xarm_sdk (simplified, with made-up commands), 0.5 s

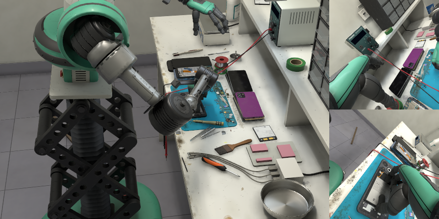R 362 60 766, 1 1 -100, -6 100 1, 20, tips 17 22 107, 17 71 108, 6 44 74, -10 40 66, -22 39 59. L 445 242 974, 25 -18 -95, -77 55 -31, 96, tips 15 12 123, 21 -106 124, 4 -106 125, -13 -107 122, -28 -104 102. Base. Camera 75 -1509 1888, 9 81 -58, 99 -12 -1
right.set_servo_cartesian([362.4, 60.0, 765.5, 179.6, 0.5, -176.3])
right.set_gripper_position(179)
right.move_thumb(16.9, 22.2, 107.1)
right.move_index(16.6, 71.3, 108.1)
right.move_middle(6.4, 43.6, 73.8)
right.move_ring(-10.1, 40.3, 66.1)
right.move_little(-21.7, 39.4, 59.4)
left.set_servo_cartesian([445.4, 241.8, 973.9, -162.1, 0.1, -125.5])
left.set_gripper_position(850)
left.move_thumb(15.1, 12.0, 123.1)
left.move_index(21.1, -105.7, 124.2)
left.move_middle(4.0, -106.2, 125.3)
left.move_ring(-12.5, -106.9, 121.5)
left.move_little(-28.1, -104.4, 102.2)
base.move(0.0, 0.0, 0.0)

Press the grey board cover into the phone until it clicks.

right.set_servo_cartesian([361.6, 64.2, 778.2, 179.8, 0.4, -197.1])
right.set_gripper_position(186)
right.move_thumb(16.8, 22.2, 106.6)
right.move_index(17.0, 72.1, 107.7)
right.move_middle(6.4, 43.8, 73.2)
right.move_ring(-10.2, 40.6, 65.8)
right.move_little(-21.5, 39.4, 59.4)
left.set_servo_cartesian([445.6, 241.7, 973.8, -162.1, 0.1, -125.5])
left.move_thumb(15.0, 11.9, 123.1)
left.move_index(21.1, -105.6, 124.2)
left.move_middle(3.9, -106.2, 125.3)
base.move(-0.2, 0.0, 0.0)
